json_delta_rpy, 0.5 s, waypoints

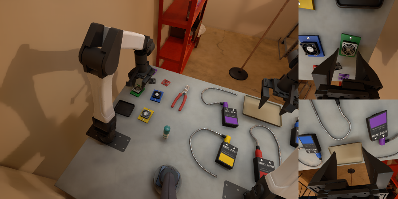R 398 -295 119, -4 -2 -100, -1 100 -2, 75. L 350 294 33, 0 0 -100, 12 99 0, 54. Camera -94 30 635, 53 24 -81, 41 -91 0

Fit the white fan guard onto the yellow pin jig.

{"right": {"position": {"x": 0.0, "y": 0.1, "z": 0.0}}, "left": {"position": {"x": 0.7, "y": -0.4, "z": -4.5}, "rotation": {"roll": -0.1, "pitch": 0.0, "yaw": 0.1}}}
